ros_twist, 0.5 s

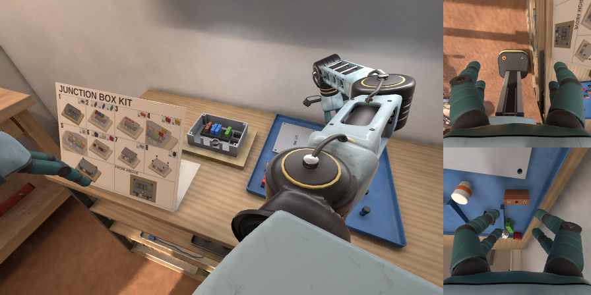R 30 -803 73, -43 -11 -90, 26 -97 0, 54, tips 19 -35 131, 19 35 131, -19 35 131, -19 -35 131. L 409 -53 266, 0 0 -100, 0 -100 0, 112, tips 19 66 131, 19 -66 131, -19 -66 131, -19 66 131. Base. Head -59 45. Camera 94 -73 537, 36 -60 -71, -86 -51 0

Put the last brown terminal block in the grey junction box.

right_twist: {linear: {x: 0.002, y: 0.004, z: -0.039}, angular: {x: -0.01, y: -0.01, z: -0.02}}
right_gripper: {position: 0.054}
right_thumb: {thumb_x: 0.000, thumb_y: 0.000, thumb_z: 0.000}
right_index: {index_x: 0.000, index_y: 0.000, index_z: 0.000}
right_middle: {middle_x: 0.000, middle_y: 0.000, middle_z: 0.000}
right_ring: {ring_x: 0.000, ring_y: 0.000, ring_z: 0.000}
left_twist: {linear: {x: 0.000, y: 0.000, z: 0.000}, angular: {x: 0.00, y: 0.00, z: 0.00}}
left_gripper: {position: 0.112}
left_thumb: {thumb_x: 0.000, thumb_y: 0.000, thumb_z: 0.000}
left_index: {index_x: 0.000, index_y: 0.000, index_z: 0.000}
left_middle: {middle_x: 0.000, middle_y: 0.000, middle_z: 0.000}
left_ring: {ring_x: 0.000, ring_y: 0.000, ring_z: 0.000}
cmd_vel: {linear: {x: 0.000, y: 0.000}, angular: {z: 0.000}}
head: {pan: 0.00, tilt: 0.00}
